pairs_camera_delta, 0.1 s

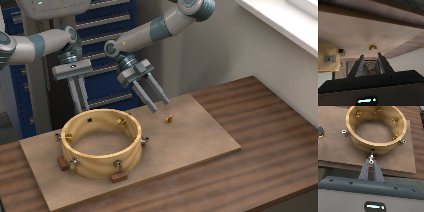R -264 12 1842, 25 97 6, -89 25 -37, 15. L 3 -4 1862, 60 79 -12, 67 -42 61, 52. Camera 1152, 1 -82 -58

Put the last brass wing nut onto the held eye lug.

R: position x=-3 y=+0 z=+1 rotation rx=-0.1 ry=-0.1 rz=+0.2 grip=-15 | L: position x=+0 y=+2 z=+18 rotation rx=+0.1 ry=-0.2 rz=-0.2
